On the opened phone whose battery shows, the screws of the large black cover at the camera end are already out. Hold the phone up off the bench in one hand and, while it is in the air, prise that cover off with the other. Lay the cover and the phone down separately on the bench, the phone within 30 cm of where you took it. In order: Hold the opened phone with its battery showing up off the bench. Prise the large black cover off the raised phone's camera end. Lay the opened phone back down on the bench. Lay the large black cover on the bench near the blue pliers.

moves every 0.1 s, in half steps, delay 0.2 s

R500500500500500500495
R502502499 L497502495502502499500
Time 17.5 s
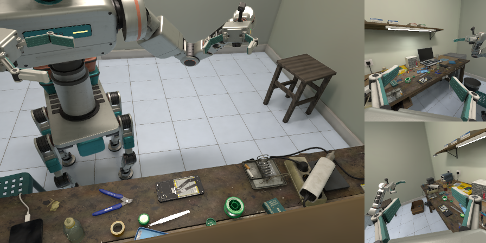C544 R435579384600507494494502400144e313629358 L545599443459507409413527541144e524655535

R503504496 L495506487504502495493
R509508491501498502500 L490514472511506490500
R512512485499496503495 L484524452518510486487
R519518476499494503500 L477532435524514481500
R524524472498494505493 L473536424526516477481
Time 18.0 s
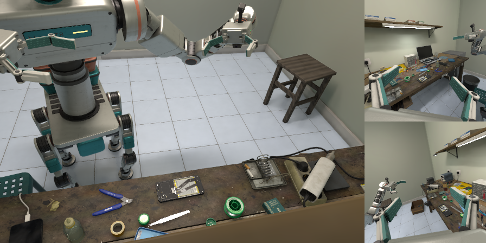C544 R436580383600508495494502400135e313630358 L544600439457512411415528545144e525653535

R529530465498492505500 L469538419528516476500
R533532460499492507493 L468540417530516475490
R534536457499492507500 L470540421528514476500e558406472
R533532460499492507500 L474536428526514477500e550406467
R532532463498492505493 L476534433523514479494e544412459
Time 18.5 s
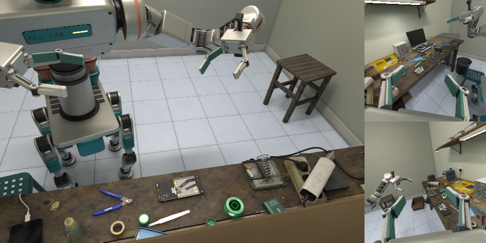C544 R442586376599512500500501400119e314631359 L538609422450539422427530561119e538636533

R528526467498492505500 L480528440521512480500e536428452
R526528468500494504500 L483528446520510483500e526464432
R526526468500494504492 L483526446518510484494e517494412
R530528466498492505500 L477530435521512480500e512506385
R533534460497492506494 L473534426525514478494e508494369
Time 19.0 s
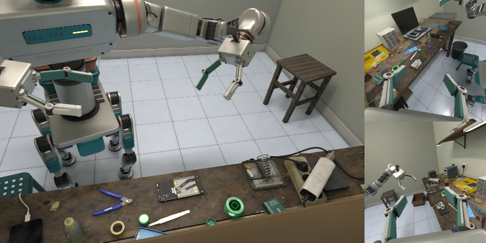C544 R449593368598516506506501400109e316631359 L533616408450559437439528574109e547619523

R537538454499492507500 L470538416527516474500e504480362
R537538454499490507493 L470536416529516473494
R539538457499490507500 L471536418529516473500
R538536455497490508493 L471538418529516473494
R538538455497492508500 L472538420529516473500
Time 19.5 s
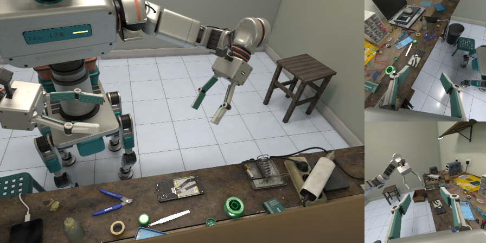C544 R457600359597521513514500401091e322631358 L527624391456579457453521586095e549617494

R537538454497492508493 L472540420529516473491
R538538455499492507500 L472544417528516472500
R538536455499490507490 L470554416528514472500
R535534459499492507500 L470562421524512472500
R530530462498492505500 L470570430517508473500
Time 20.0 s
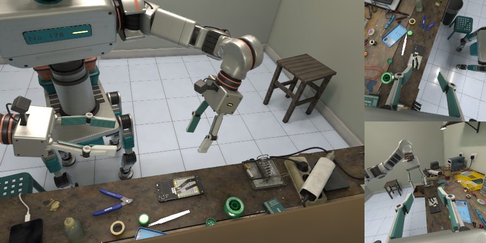C544 R466609349594527521521500402072e331629356 L521634372469593482468507594080e543605465

R524526469498494505500 L473572440512506476500
R521522475498496505500 L476572449509502479500
R516514483 L482560462505502484500
R510510488499500503500 L487542475501500488500
L493522488499500494500
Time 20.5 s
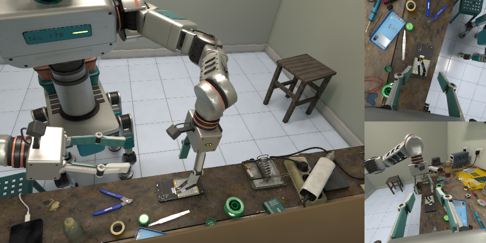C544 R472615342592531526527500404066e340627356 L515649358486599497474499597080e529600443

hold
R500500500500500500500
hold
hold
L495506496500502500500
L493512490e487512489
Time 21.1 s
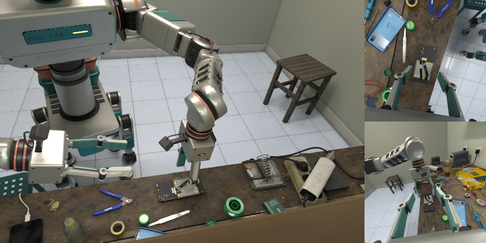C544 R473616340591532526527500404066e341626356 L514653355490599497474500597080e525602440

L492528489
L495538491500502500500
L498540496
L499532498
hold
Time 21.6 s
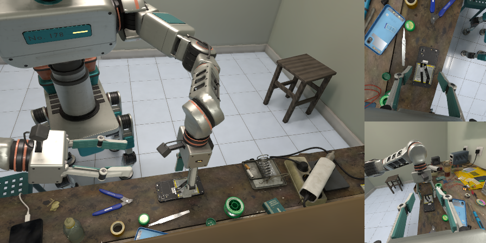C544 R473616340591532526527500404066e341626356 L512658354490599498475500597080e523605438

L499506498
hold
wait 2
L500502500
L500506500
L500510500
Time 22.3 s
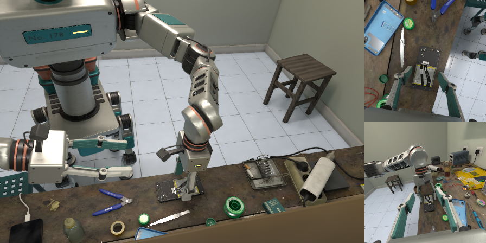C544 R473616340591532526527500404066e341626356 L512661353490599497476500597080e523607438

L500512500
L500512500
L500512500
L500512500
L500512500
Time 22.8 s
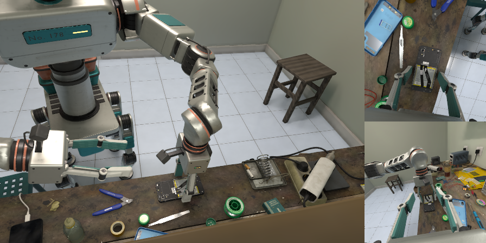C544 R473616340591532526527500404066e341626356 L512663353490599498476500597080e523608439

L500512500
L500512500
L500512500
L500500500
hold
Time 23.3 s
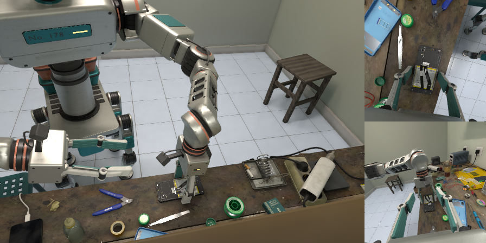C544 R473615341591532526527500404066e341626356 L512665353490599497476500597080e523609439

hold
hold
hold
hold
L500498500
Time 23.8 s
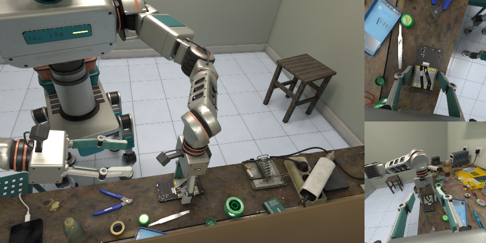C544 R473616341591532526527500404066e341626356 L512665353490599498476500597080e523609439

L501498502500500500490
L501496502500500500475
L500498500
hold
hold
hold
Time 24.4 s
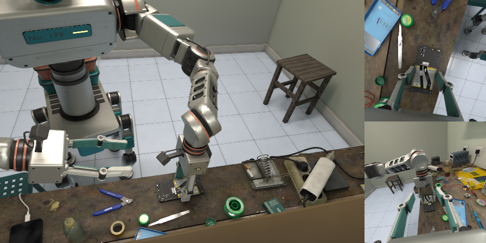C544 R473616340591532526527500404066e341626356 L512665353490599498476500597067e523609439

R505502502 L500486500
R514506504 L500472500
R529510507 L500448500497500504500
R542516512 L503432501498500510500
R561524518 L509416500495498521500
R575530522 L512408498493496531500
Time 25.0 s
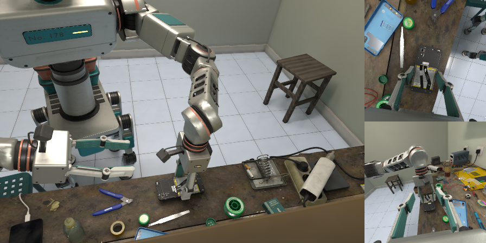C544 R475616341591532526527500404066e343626356 L512661353490599497476500597068e523607439

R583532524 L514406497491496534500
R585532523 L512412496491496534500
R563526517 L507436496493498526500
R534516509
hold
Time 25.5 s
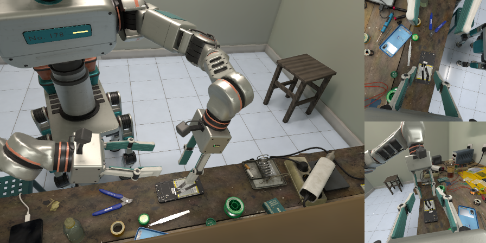C544 R491623346591532526528500404066e357627360 L514641353469595491473500596055e526598440

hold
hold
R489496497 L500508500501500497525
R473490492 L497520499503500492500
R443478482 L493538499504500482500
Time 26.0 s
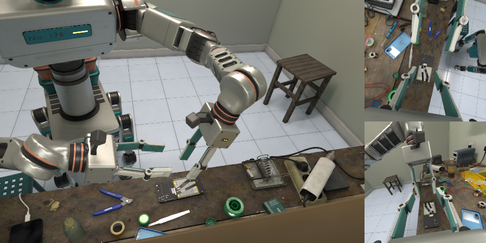C544 R495624347591532526527500404066e361627361 L515637353464593490473500596055e526596440

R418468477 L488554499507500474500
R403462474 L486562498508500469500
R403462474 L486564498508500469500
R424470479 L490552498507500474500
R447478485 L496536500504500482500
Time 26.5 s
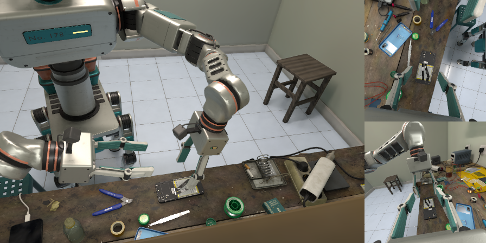C544 R482619343591532525527500404066e349626357 L513645353477597493473500596080e525599439

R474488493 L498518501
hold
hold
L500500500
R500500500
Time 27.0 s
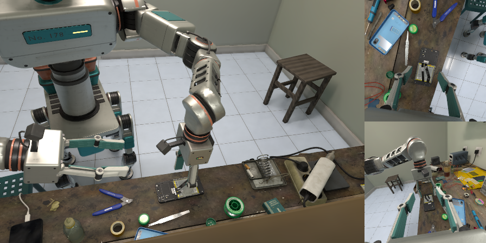C544 R471615340591532526527500404066e340625355 L512653352490599497473500596080e523601438

L500500500
L500510500
L501522502502500499500
L502536504
L502544504
L500542504
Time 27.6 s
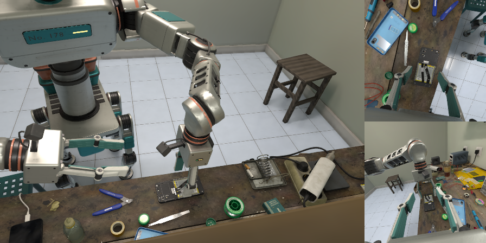C544 R471615340591532526527500404066e340625355 L512655353490599497473500596080e523602438

L501536502
L501526502
L501522502
L500514500
hold
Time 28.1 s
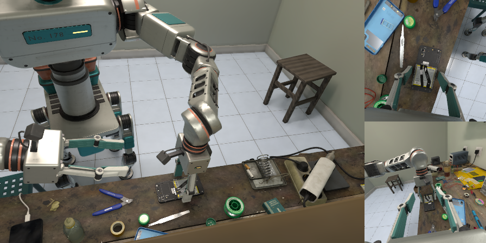C544 R471615340591532526527500404066e340625355 L512664353490599497473500596080e523606439

hold
L500500500500500500475
hold
hold
hold
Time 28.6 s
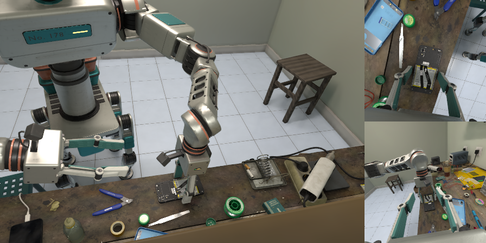C544 R471615340591532526527500404066e340625355 L512665353490599497473500596074e523607439

hold
hold
R507502501 L500488500
R515506503 L500472500e502492499
R530512509 L502448499497500504500e504482500
R543516513 L504432500496500509500
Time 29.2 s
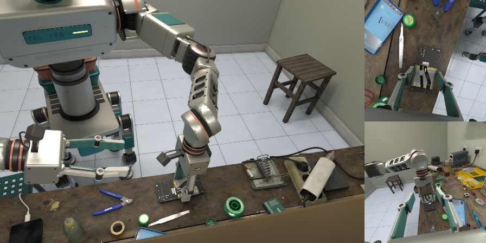C544 R472615340591532526527500404066e340625355 L512664353490599498473500596067e523607439

R564524518 L508414498495498521500
R579530522 L511406499493500531500
R587536524 L512402496492500536500
R588536526 L512410498491500534500
R577532523 L510428497492500527500
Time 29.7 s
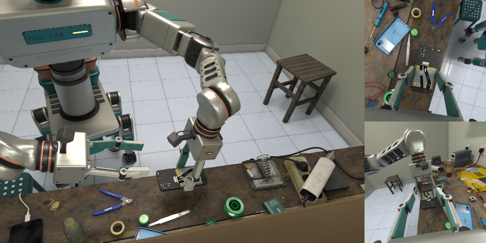C544 R484620344591532526528500404066e349626357 L514647353477597494473500596067e525601440

R567532519 L506452499494500519500
R555532514 L503476501
R547530512
R534522509 L500496500
R522514507
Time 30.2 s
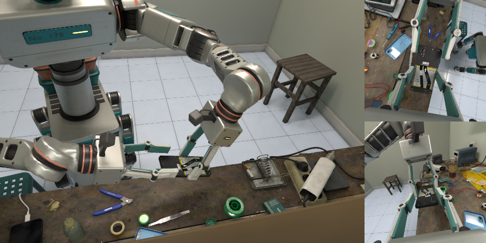C544 R500628348591532526528500404066e364627362 L515635353461591489473500596067e526595440

R511508503
hold
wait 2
R498502501
R498504501
R498506501
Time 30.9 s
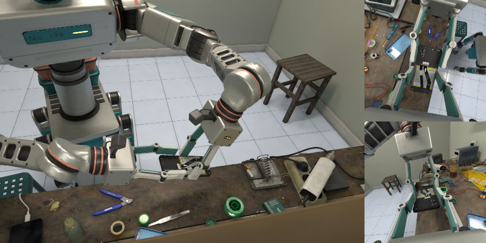C544 R504630349591532526527500404066e369627364 L515635353461592489473500596067e526595440

R498506501
R497508499
R497508499
R497508499
R497508499498500501500
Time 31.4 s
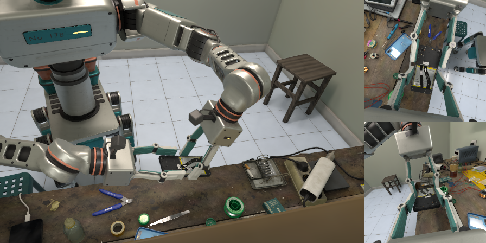C544 R504631350591531526527500404066e368628364 L515635353461592489473500596067e526595440

L503494501499500503500
hold
hold
R497508499499500503496
hold
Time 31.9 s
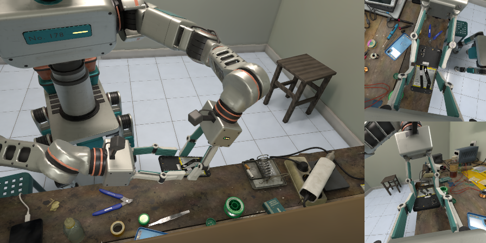C544 R504631350592531526527500404066e368628364 L515635352461592489473500596067e526595440

hold
hold
R497506499500498500496
hold
R497508499499500503500
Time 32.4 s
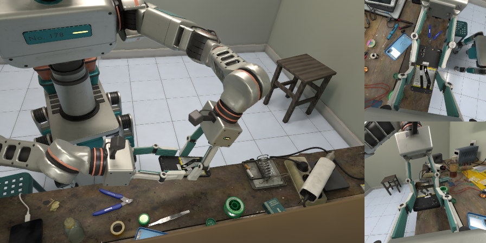C544 R504631350591531526527500404064e368628364 L515635353461592489473500596067e526595440

R497508499499500503500
hold
hold
R499500498
R500494500
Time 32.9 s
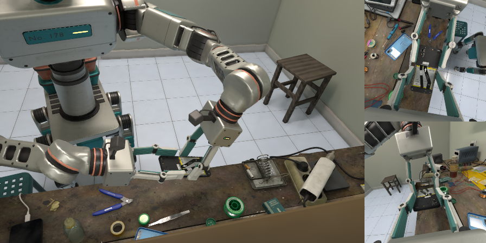C544 R504631350592531526527500404064e368629364 L515635353461592489473500596067e526595440

R503486501 L501494502
R503482501
R503476501
R505472502
R505468502 L500506500501500497500
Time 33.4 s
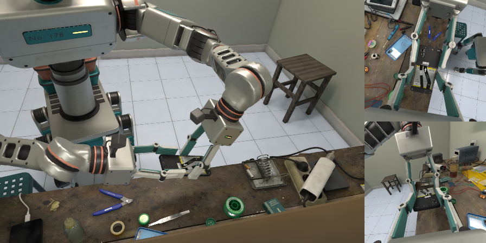C544 R504630350591532526527500404063e368627364 L515634353460591489473500596067e526595440

R508466503
R508464503
R506480503
R503490501
hold
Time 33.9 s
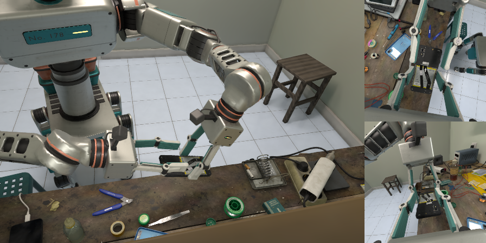C544 R505624350591532526527500404060e370623363 L515635353461591489472500596067e526595440

hold
R497508499500500500506
R497516499
R495526498
R494532497
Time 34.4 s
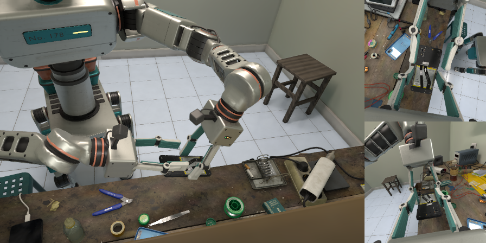C544 R506624350591532526527500404060e370623363 L515635353461591489472500596067e526595440

R494530497 L500500500
R495524498
R497514499
hold
hold
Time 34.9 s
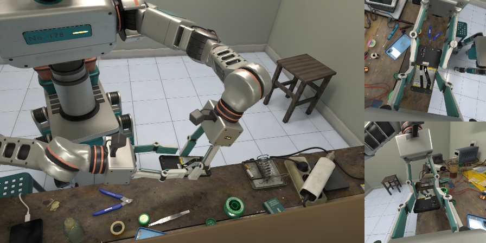C544 R504630349591532526527500404066e369626364 L515635352461591489472500596067e526595440

hold
hold
R501500497505502504504
R501500497508504507500
R501500497506502508500
R500502500
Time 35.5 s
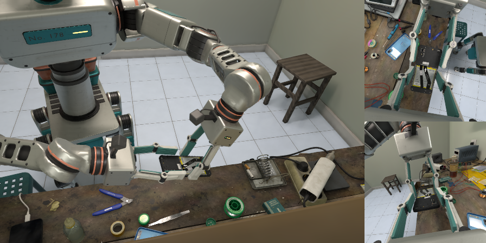C544 R504630349591533526527502404070e369627364 L515635352461591489472500596067e526595440

R499504498501500502500
R497506499
R496508497
R496510500500500500497
R496510500
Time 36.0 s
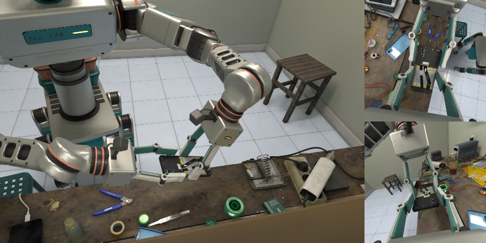C544 R504631349590535526526505404070e369625364 L515635352461591489472500596067e526595440

R496510502
hold
hold
hold
R497508499498500501497
R496508502
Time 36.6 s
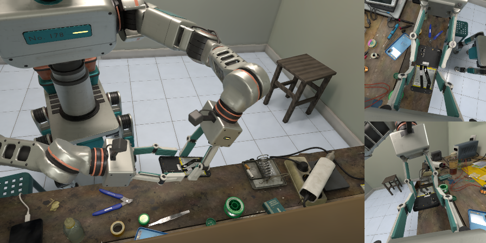C544 R504632349590534526526505404067e368626364 L515635352462592488472500596067e526595441

R496508502498500501496
hold
hold
R498506501499498503504
hold
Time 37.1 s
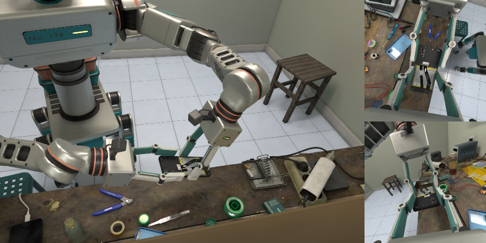C544 R504632349591533526525505403066e368627364 L515635352462592488473501596067e526595441

R498502501
R501500502501500502500
R501498502
R501498502504502503500
R500500500506502503500
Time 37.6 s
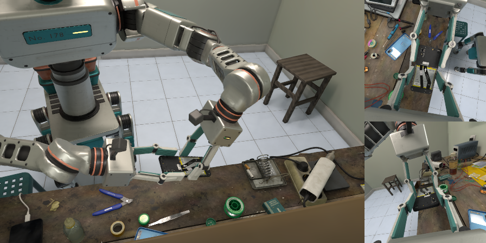C544 R504631349590534526526505403065e368626364 L515635352461591489472500596067e526595441

R500500500508502503500
R500500500505502502507
hold
R501500502500498500500 L500498500500500500500
hold
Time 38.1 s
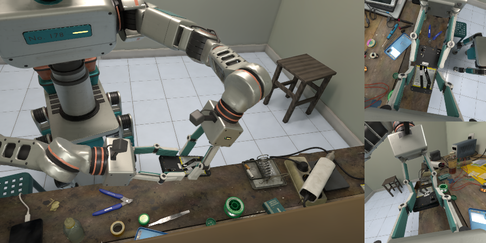C544 R504631349591534525524509403061e368626364 L515635353461591490473499596067e526595440

hold
R500500500500500500500
L500498500
R499500503500500500508
hold
R500498504
